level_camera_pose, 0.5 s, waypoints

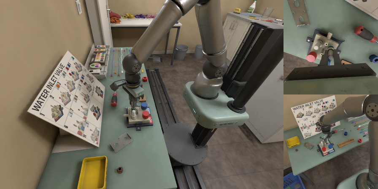R -31 476 458, 0 100 0, -60 0 80, 15. Base. Camera 1379, 2 67 74, 100 -3 0
R492619365500600500440500580015 B500500500

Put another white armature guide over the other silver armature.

R492622365500600500439500579010 B500499500
